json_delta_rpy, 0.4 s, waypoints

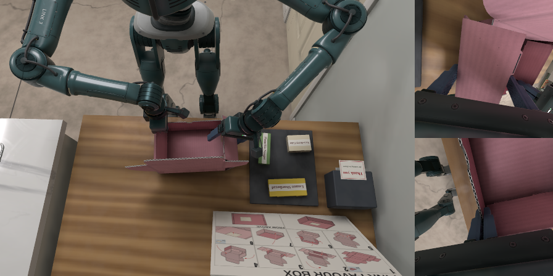R 391 4 52, 0 2 -100, 100 9 1, 2. L 445 206 87, 7 -49 -87, 6 -87 50, 88. Base. Camera 724 187 920, -32 -4 -95, -5 100 -3

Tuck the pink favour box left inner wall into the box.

{"right": {"position": {"x": -0.8, "y": 1.0, "z": -2.0}, "rotation": {"roll": -0.1, "pitch": 0.4, "yaw": 0.2}, "grip": 0.00}, "left": {"position": {"x": -1.7, "y": 1.7, "z": 0.6}, "rotation": {"roll": -10.5, "pitch": -0.3, "yaw": 0.1}}, "base": {"forward": 0.1, "left": 0.0, "turn_left": 0.0}}
